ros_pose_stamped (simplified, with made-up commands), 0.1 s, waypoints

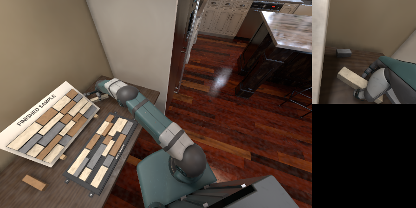R 747 381 846, -3 27 -96, 99 13 0, 22, tips 15 21 125, 15 73 125, 7 43 74. Base. Camera 10 149 1573, 57 -20 -80, -33 -94 0
pose: {position: {x: 0.7474, y: 0.3815, z: 0.8461}, orientation: {x: -0.654, y: -0.745, z: -0.090, w: 0.101}}
gripper: {position: 0.0225}
thumb: {thumb_x: 0.0155, thumb_y: 0.0205, thumb_z: 0.1246}
index: {index_x: 0.0154, index_y: 0.0726, index_z: 0.1255}
middle: {middle_x: 0.0067, middle_y: 0.0434, middle_z: 0.0737}
base: {forward: 0.0000, left: 0.0000, turn_left: 0.000}

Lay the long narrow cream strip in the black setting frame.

pose: {position: {x: 0.7472, y: 0.3818, z: 0.8459}, orientation: {x: -0.652, y: -0.747, z: -0.087, w: 0.099}}
gripper: {position: 0.0138}
thumb: {thumb_x: 0.0155, thumb_y: 0.0266, thumb_z: 0.1246}
index: {index_x: 0.0154, index_y: 0.0664, index_z: 0.1255}
middle: {middle_x: 0.0067, middle_y: 0.0434, middle_z: 0.0739}
base: {forward: 0.0001, left: 0.0000, turn_left: -0.001}
